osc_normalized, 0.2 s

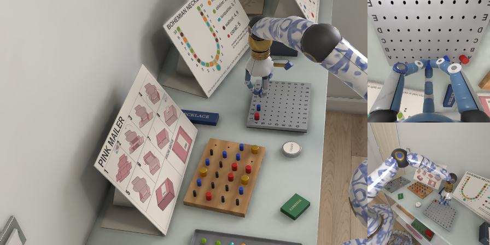R 396 -434 881, 0 -1 -100, 74 67 -1, 7, tips 0 -12 146, 10 6 146, -10 6 147. Camera 642 924 2017, 1 -74 -67, -99 7 -10

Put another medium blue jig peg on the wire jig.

[-0.001, -0.003, -0.049, 0.000, 0.000, 0.000, 1.00, 0.000, 0.000, 0.000, 0.000, 0.000, 0.000, 0.000, 0.000, 0.000]
